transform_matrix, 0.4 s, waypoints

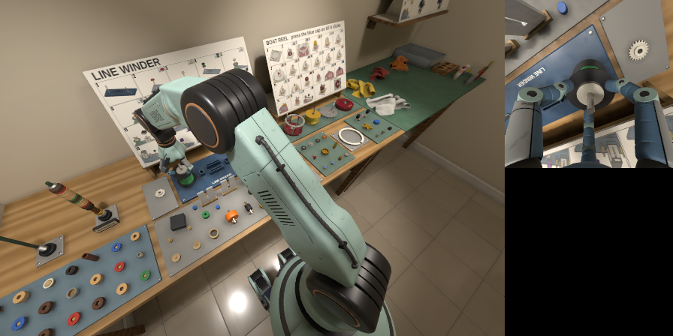R 548 187 97, 0 0 -100, 87 50 0, 54, tips 0 -35 147, 31 18 146, -31 18 147. Base. Camera 37 171 669, 50 -32 -80, -53 -85 0
matrix: -0.500 0.866 -0.003 0.548 0.866 0.500 0.005 0.187 0.005 0.000 -1.000 0.097; gripper: 0.054; thumb: 0.000 -0.035 0.147; index: 0.031 0.018 0.146; middle: -0.031 0.018 0.147
base: 0.000 0.000 0.000

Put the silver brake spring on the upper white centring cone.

matrix: -0.500 0.866 -0.003 0.548 0.866 0.500 0.005 0.187 0.005 0.000 -1.000 0.128; gripper: 0.053; index: 0.030 0.018 0.146; middle: -0.030 0.017 0.146
